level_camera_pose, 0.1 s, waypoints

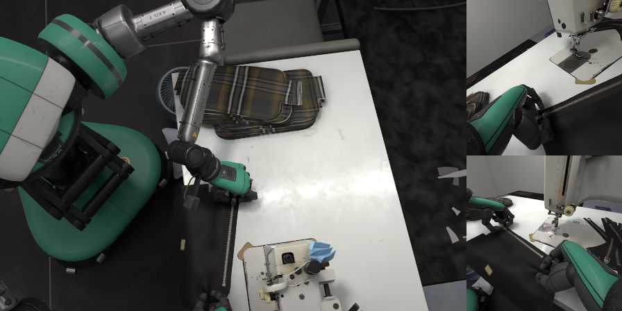R -48 1062 12, -17 82 55, 96 1 29, 1, tips 16 35 124, 16 58 125, 6 44 72, -10 40 65, -21 39 58. L 7 1075 237, 0 98 -21, -100 0 3, 10, tips 17 -30 106, 18 -65 108, 6 -43 74, -10 -40 66, -21 -39 60. Camera 1076, 1 95 31, 100 -1 0
R488765253483582555596501529001t500500500i500500500m500500500r500500500l500500500 L502769309500598479400500503010t500500500i500500500m500500500r500500500l500500500

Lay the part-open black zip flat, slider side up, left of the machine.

R488766253483582555596501529000t499500500i499500500l500499501 L503769309499598479400500506011
